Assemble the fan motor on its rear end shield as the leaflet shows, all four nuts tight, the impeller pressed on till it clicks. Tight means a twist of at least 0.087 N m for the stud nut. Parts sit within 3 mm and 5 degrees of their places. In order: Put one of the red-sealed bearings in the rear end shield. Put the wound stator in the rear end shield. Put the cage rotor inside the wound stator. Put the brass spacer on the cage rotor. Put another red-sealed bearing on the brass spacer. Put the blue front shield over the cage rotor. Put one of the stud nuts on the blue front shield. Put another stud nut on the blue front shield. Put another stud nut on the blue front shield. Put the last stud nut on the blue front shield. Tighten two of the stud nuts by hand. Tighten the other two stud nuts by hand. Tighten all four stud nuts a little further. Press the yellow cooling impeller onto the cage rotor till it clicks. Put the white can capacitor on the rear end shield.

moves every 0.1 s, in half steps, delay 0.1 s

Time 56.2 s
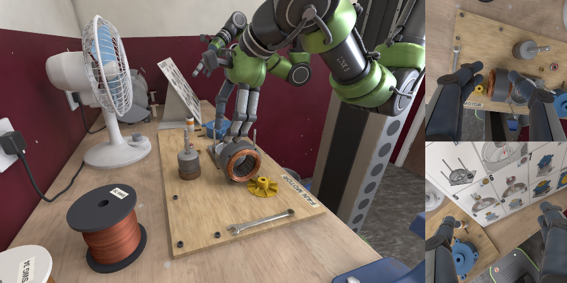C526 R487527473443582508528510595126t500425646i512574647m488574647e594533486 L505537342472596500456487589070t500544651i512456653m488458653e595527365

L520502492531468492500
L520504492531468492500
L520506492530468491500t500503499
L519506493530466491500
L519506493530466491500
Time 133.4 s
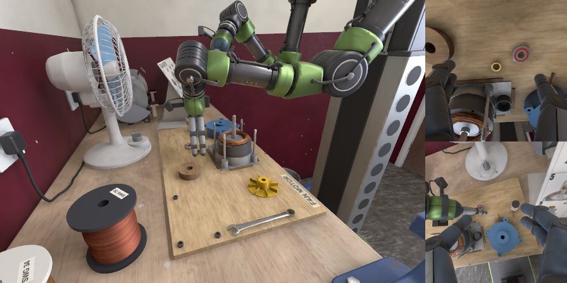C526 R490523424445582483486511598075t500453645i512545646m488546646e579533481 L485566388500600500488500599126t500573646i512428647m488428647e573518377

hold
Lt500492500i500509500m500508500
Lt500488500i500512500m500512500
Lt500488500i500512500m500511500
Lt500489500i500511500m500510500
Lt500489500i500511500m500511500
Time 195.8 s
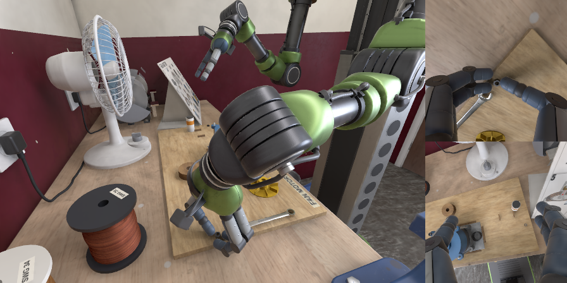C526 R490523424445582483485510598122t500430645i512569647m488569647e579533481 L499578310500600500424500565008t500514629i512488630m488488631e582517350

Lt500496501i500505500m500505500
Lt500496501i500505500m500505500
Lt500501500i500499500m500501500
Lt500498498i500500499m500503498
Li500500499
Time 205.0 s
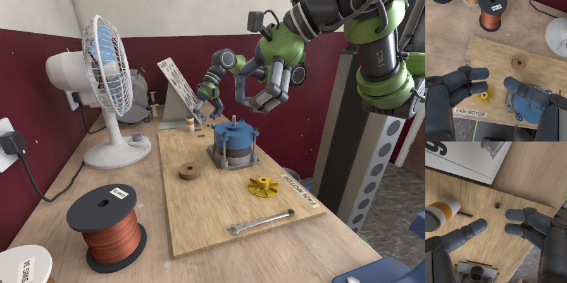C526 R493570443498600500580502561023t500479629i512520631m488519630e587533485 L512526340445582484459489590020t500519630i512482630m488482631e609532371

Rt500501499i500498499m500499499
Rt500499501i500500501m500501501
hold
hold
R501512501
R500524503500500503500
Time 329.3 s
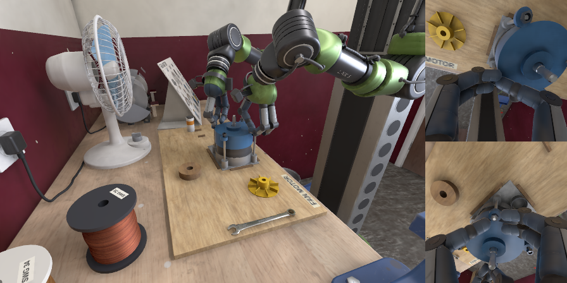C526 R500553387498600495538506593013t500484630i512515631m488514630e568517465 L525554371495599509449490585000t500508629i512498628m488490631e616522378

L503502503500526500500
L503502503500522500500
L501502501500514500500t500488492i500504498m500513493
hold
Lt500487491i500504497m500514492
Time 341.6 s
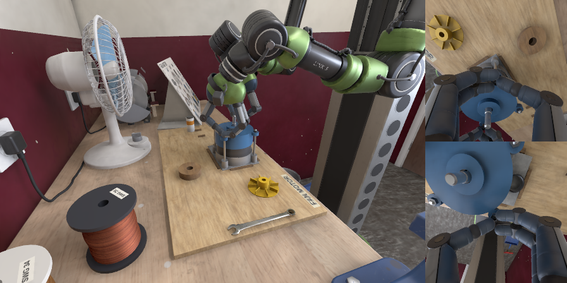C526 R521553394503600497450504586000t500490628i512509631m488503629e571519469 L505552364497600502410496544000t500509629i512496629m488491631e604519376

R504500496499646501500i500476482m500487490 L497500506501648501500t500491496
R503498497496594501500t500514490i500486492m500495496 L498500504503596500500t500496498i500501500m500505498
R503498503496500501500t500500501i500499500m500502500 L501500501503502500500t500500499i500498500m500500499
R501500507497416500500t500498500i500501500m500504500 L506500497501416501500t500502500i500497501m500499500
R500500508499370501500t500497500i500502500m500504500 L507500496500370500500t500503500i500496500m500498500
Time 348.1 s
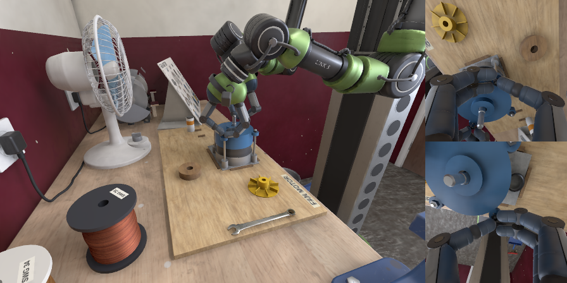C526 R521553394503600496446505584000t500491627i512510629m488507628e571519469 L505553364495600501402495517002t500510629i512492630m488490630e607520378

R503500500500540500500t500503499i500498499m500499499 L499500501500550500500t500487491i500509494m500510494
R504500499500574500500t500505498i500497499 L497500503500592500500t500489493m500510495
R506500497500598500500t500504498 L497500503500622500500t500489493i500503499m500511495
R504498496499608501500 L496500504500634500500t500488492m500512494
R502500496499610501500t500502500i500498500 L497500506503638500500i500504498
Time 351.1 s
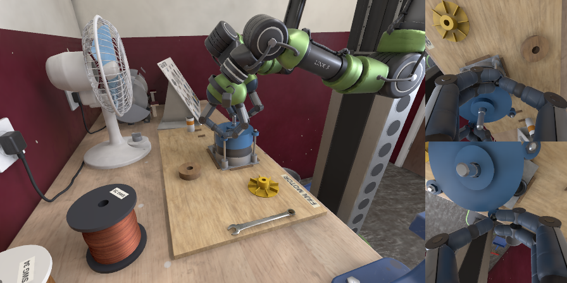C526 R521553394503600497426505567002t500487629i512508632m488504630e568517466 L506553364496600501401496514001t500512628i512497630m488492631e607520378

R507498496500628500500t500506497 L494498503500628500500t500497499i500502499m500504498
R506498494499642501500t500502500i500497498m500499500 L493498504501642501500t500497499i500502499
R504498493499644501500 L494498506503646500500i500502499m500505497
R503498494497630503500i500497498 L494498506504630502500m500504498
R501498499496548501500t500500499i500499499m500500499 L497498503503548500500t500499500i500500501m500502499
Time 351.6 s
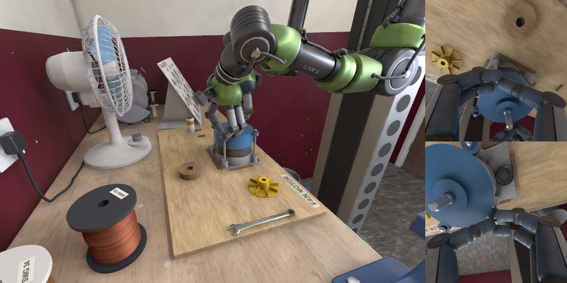C526 R521553393501600497501503600000t500490628i512507631m488502629e578521474 L505553365498600503445497584000t500510628i512499629m488492631e596517373

R501498504496456501500t500499500i500501500 L501498499501456501500t500501500i500498500m500499500
R501498507499388501500t500498500i500502500m500502500 L506500497500388500500t500502500i500497500m500499500
R498498507499360501500m500502500 L507500499500360500500i500498500
R497498506499352499500t500499500 L508498500499352501500
R496498504499358499500t500498502i500495499m500501502 L508498500498360504500t500502502i500499502m500505500
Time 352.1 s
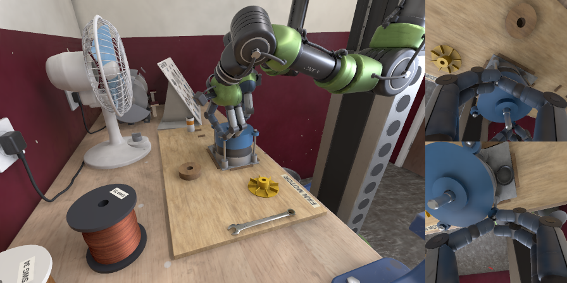C526 R522553394501600496478504598001t500489628i512509631m488503629e576520473 L505553364498600503427497569001t500512628i512497629m488491631e599518374

R497498503499402499500t500502500i500496498m500499501 L504496502498404504500t500498500i500501500m500503498
R499498501499460499500 L501498501498462504500i500501500
R503498500500534497500i500497498m500498499 L499498501499534501500t500497499i500502499m500503498
R507498499501592499500t500502499 L499498501499592501500t500498499
R507498496500628500500i500496498 L494496503500628500500
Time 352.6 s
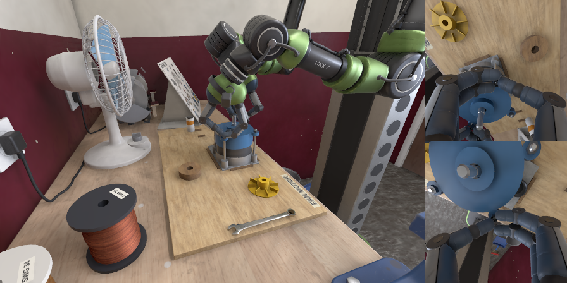C526 R521553394503600496430505571000t500489628i512508631m488503630e568517466 L505553364496600501402496520000t500511628i512497629m488492631e607520378

R507498496499642501500t500502499m500499500 L493498504501642501500
R504498493499646501500 L494498506503646500500t500498500i500501500m500503498
R503498494497630503500m500499500 L496498507503632500500t500498500
R503498497497548503500i500498498m500501500 L500498503503550500500t500499500i500499500m500502498
R503498503497456503500t500500501i500501499m500506501 L503498500503456500500t500501501i500494501m500499499
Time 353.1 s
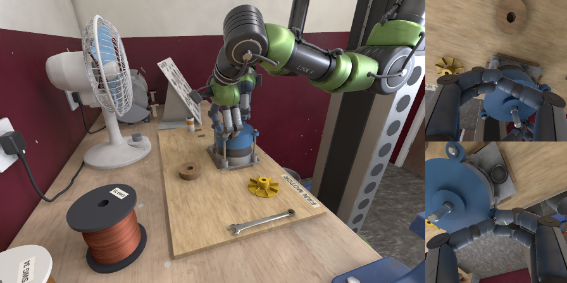C526 R521553393500600496521504598000t500490628i512507631m488502629e580521475 L504553365498600503463496593000t500510628i512498629m488492631e593516372

R501498507499388501500t500499502i500503499m500508501 L506498497500388500500t500502502i500491501m500498499
R498498507500360500500t500498502m500507501 L509498497500360500500m500497499
R496498507499352499500 L510498499499354501500
R494498506499358499500t500499501 L508498500500360503500t500501501m500499500
R496498504497400497500 L504498502498400504500
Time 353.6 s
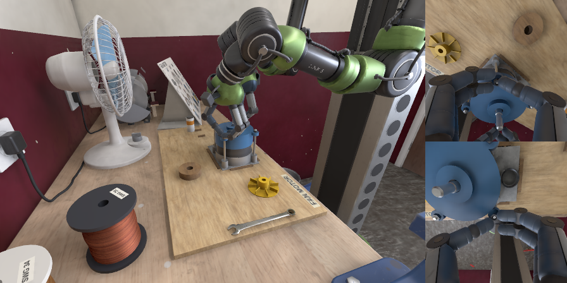C526 R521553394501600497457504590004t500488629i512510630m488509630e573519470 L505553364498600502414497551005t500512629i512490630m488490630e602519376

R499498501499446499500
R501498501
hold
Lt500499499
hold
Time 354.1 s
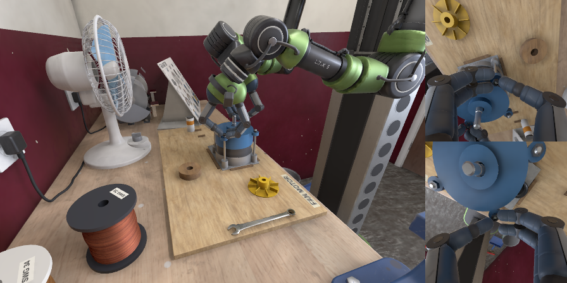C526 R521553394504600497422505563005t500488630i512510630m488510630e567517465 L505553364495600500401495510006t500512630i512490630m488489631e608520378

R501498501501502499500t500506499i500495500m500495500 Lt500494499i500505500m500505500
R501498501501504499500 L501500501500504500500t500495500
R503500500500532500500t500501499i500499500 L501500501500532500500m500502500
R504500499500576500500t500505497i500495497m500498498 L500500500501576499500t500496497i500503498m500505497
R506502497500616500500t500515488i500487491m500491493 L497502500501616499500t500486488i500510493m500513491
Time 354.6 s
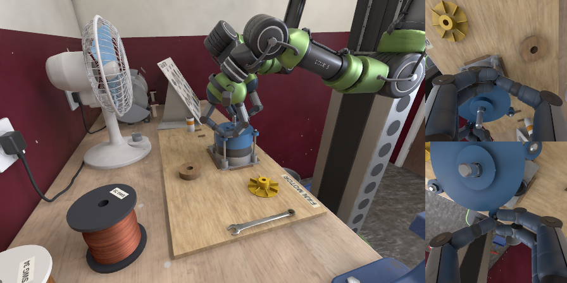C526 R521553394504600497429505571000t500490630i512510632m488506630e567517465 L505553364495600500402495520000t500509630i512494630m488490632e607520378

R506500494499638501500t500517487i500486491m500490492 L497502503501638499500t500477478i500516487m500521484
R503500494499644501500t500517487i500485491m500490494 L496500504501646501500t500475475i500516488m500523483
R502500496499646501500t500517487i500484490 L497500506501648501500t500474475m500524482
R500500497497594503500t500509494i500491495m500497498 L500498503503594500500t500486489i500505496m500514492
R500500503497500503500t500501500i500499500m500501500 L501498499503502500500t500501501i500498501m500501500
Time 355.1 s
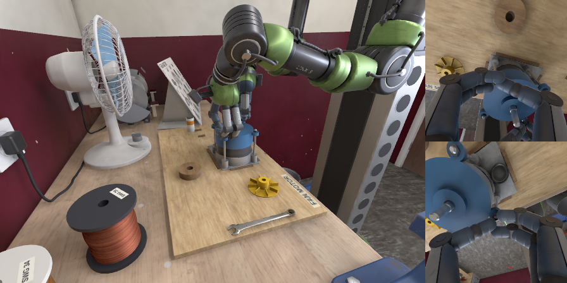C526 R522553393500600496521504598000t500492628i512510631m488499626e579521474 L504553365499600503463497593000t500508628i512503625m488490631e594516372

R500500508499418501500t500498500i500501500m500503500 L504500496501418501500t500502501i500496501m500499500
R498500510500372500500i500502500m500503500 L506500494500372503500t500503501i500496501m500498500
R497502508499354499500t500498500 L510500496500356503500t500501500
R496500507499350499500i500501500 L510500499500350503500m500499500
R496498504497376497500t500499501i500495499m500502504 L508498500500378503500t500501501i500497505m500506500
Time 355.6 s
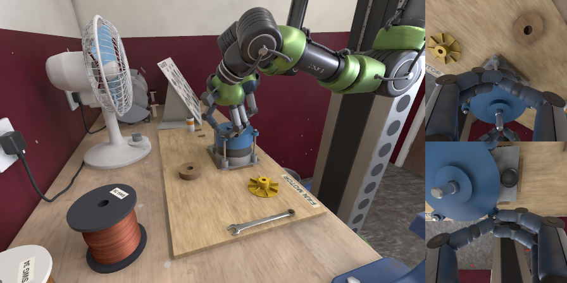C526 R521553394502600497458504590000t500489628i512511631m488502626e575520471 L505553364497600502414497551000t500511629i512499626m488489631e601519375

Rt500499501 L504498502m500506499
R501498501499496499500i500495500 L501498501500498503500m500506499
R504500499500566500500t500503498i500498498m500499500 L497500503499566501500t500496498i500501500m500503498
R509500497500614500500i500498498m500499499 L497500503500614500500
R507500496500636500500t500504498i500498498 L493498504500638500500t500495498
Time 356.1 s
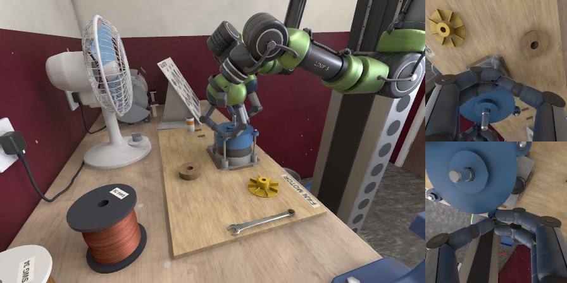C526 R521553394503600497442504581000t500489629i512508631m488504630e569518467 L505553364496600501406496535000t500510629i512496630m488492632e606520377

R506498494499644501500 L494498506503644500500i500502499m500503498
R504498493499646501500i500497499m500499500 L496498507503646500500m500504497
R503498494497594503500t500501500i500498499 L498498504503594500500t500499499i500501499m500503498
R500500500496500501500t500500499i500500499m500501500 L503500500503500500500t500501500i500499500m500501500
R500500506497416500500t500498500i500501500m500502500 L506500497500416500500t500502500i500498500m500499500
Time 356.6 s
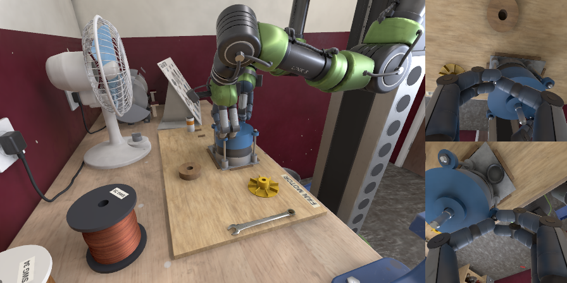C526 R522553393499600496528504596000t500490628i512509631m488503629e580521475 L504553365499600504470496595000t500509628i512498629m488491632e591515371

R498500507499370501500 L507500496500370500500t500503500i500497501m500498500
R498498507497354500500 L509500497500356500500
R497498506497350500500 L510498499500352503500i500498500
R496496504497378497500t500498502i500495500m500499501 L507498502498378504500t500499500i500501500m500504498
Lt500497499i500502499m500505497
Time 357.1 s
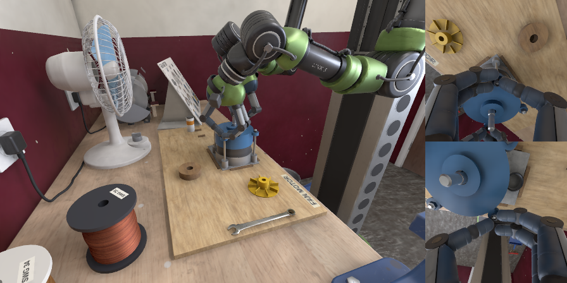C526 R521553394502600496439504579002t500488628i512510631m488505629e572519469 L505553364497600502405497532003t500512628i512495630m488490632e604520376

R503498500500498497500i500498500 L500498503498498504500
R506498497500566500500t500509494i500493495m500494496 L499498501499566501500m500503498
R509500497500612500500t500518486i500487490m500488491 L496498501500612500500i500501500
R507498496500636500500t500524478i500481484m500483486 L496498504500636500500i500501500m500504498
R504498496500644500500t500521482i500481485m500486490 L494498506503644500500t500498500
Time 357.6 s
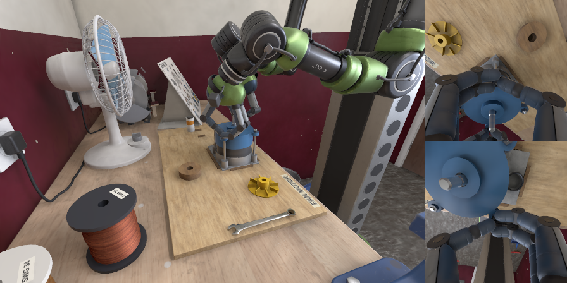C526 R521553394502600496459504591000t500491626i512507631m488498626e572519469 L505553364497600502415496553000t500510627i512497629m488492631e604520376

R504496496499646501500t500521482i500479484m500488491 L496496507503646500500t500499500m500503498
R504496499497594503500t500511493i500488493m500495497 L497496506503594500500
R506496503497500503500t500499501i500500501m500502501 L501498501503502500500t500500501i500497501m500501499
R505496509499418501500t500497501i500502500m500503501 L504498499500418500500t500501502i500493501m500499499
R504498510499372501500t500499501m500503501 L509498497500370500500t500502502i500492501m500498499
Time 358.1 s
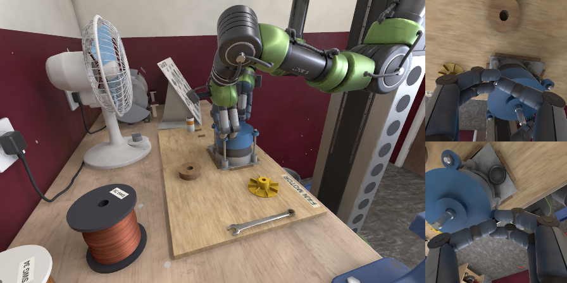C526 R521553393500600496518504598000t500491626i512507631m488497626e580521475 L504553365498600504460495592000t500510628i512497630m488491631e592516371

R501498507497354500500t500502500m500502500 L510498499500354500500
R497498506497350500500 L510498499499350501500
R494496503497378497500t500499501i500496498m500502503 L506498500498380504500i500504500m500504500
L503498500498430504500
R500498500500498497500t500500501i500495498m500500502 L501498501500498503500m500505500
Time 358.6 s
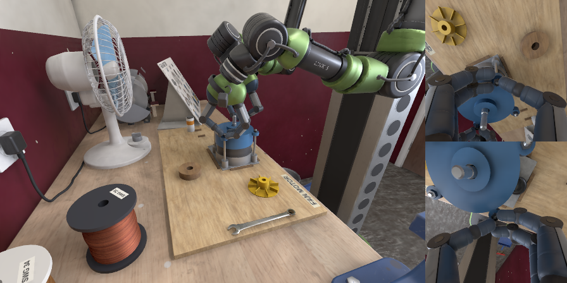C526 R521553394503600496428505570000t500490627i512509631m488500627e569518467 L505553364496600501402496518004t500512629i512491630m488491631e606520377

R504500499500566500500t500501500i500495498 L497500503500566500500t500495497i500502498m500504497
R507500496501614501500t500502499i500494497m500498499 L494500503500612500500t500484489i500509493m500512492
R507500496501636501500t500503498m500498499 L493498504500636500500t500477479i500516487m500519485
R506500494500644500500i500493497m500497499 L494498506501644501500t500477478i500517488m500521484
R504500493499646501500t500504498 L497498506503648500500t500477478i500513492m500523483
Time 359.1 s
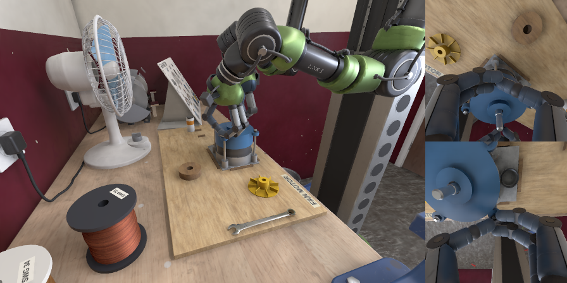C526 R521553394501600497479504598000t500490627i512508631m488500628e574520471 L504553365498600502428497570000t500509627i512501625m488490631e601519375

R503500494497594503500t500502499i500497498m500499499 L498498504504596502500t500487491i500505497m500513493
R501500499497502503500t500501500i500501500m500501500 L501498499503502500500t500500501i500497500m500501500
R500500503497418500500t500499500i500502500m500503500 L504498496501416501500t500502500i500495500m500499500
R500500506497372500500 L507498496500370500500t500502500i500496500
R497500506497356500500 L510500496499356501500t500499500m500499500
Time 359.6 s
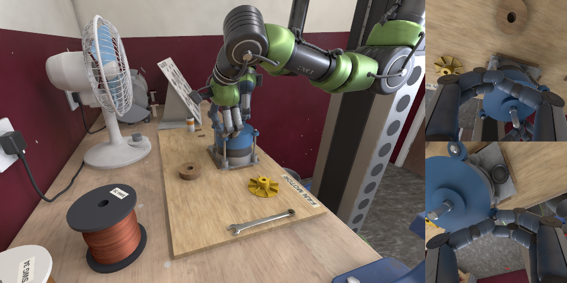C526 R522553393500600496499504600000t500490627i512509631m488500628e579521475 L504553365498600503444496583000t500510627i512500625m488490631e594517372

R494498506497352500500 L510498499500352503500t500499500
R496496504499376499500 L506498500498378504500t500498500
R497496503500424497500 L504498502498424504500
hold
R501498501 Lt500500501i500496501
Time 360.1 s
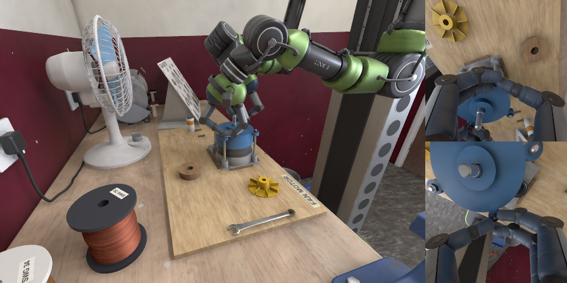C526 R521553394504600497424505564000t500489627i512510631m488502628e568517466 L505553364496600500401496512000t500509627i512499625m488489631e607520378

R501498501500498500500
hold
Rt500501501i500501500m500507501
Rt500501502i500495499m500502502 Lt500498501i500499504m500504500
R501498501500504500500t500502502i500495500 L501500501500504500500t500497501i500500504m500505500
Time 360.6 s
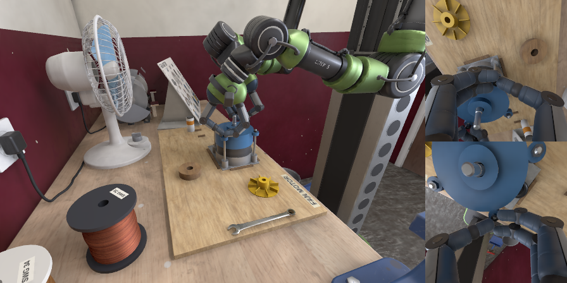C526 R521553394504600497422505563001t500489628i512510631m488504629e567517465 L505553364495600500401495509000t500509628i512495626m488489631e608520378

R503498500500514500500t500501502i500495500 L501500501500514500500t500497501m500505500
R504500499500554500500t500504498i500496497m500498499 L501502501500552500500t500496497i500501499m500505497
R506502497500598500500t500514489i500487491m500490493 L499502501501596499500t500486488i500509493m500513490
R507502496500630500500t500522479i500480484m500483486 L496502504501630499500t500478478i500516487m500520484
R507502496499642501500t500523477i500478482m500483486 L496502504501644499500t500476476i500516488m500522483
